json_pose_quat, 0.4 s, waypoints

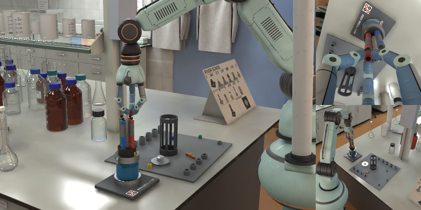R 444 301 1077, 0 -1 -100, 100 1 0, 10, tips 0 -14 146, 12 6 146, -10 6 146. Base. Camera -303 1311 1446, 52 -81 -27, -84 -54 1
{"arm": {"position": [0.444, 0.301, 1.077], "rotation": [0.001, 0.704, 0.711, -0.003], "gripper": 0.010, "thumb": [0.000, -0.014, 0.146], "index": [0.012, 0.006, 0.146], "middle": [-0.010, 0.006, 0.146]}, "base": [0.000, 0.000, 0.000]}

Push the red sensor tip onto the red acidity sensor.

{"arm": {"position": [0.446, 0.300, 1.067], "rotation": [-0.017, 0.701, 0.713, -0.008], "gripper": 0.000, "thumb": [0.000, -0.002, 0.140], "index": [-0.002, -0.004, 0.137], "middle": [0.003, -0.002, 0.138]}}
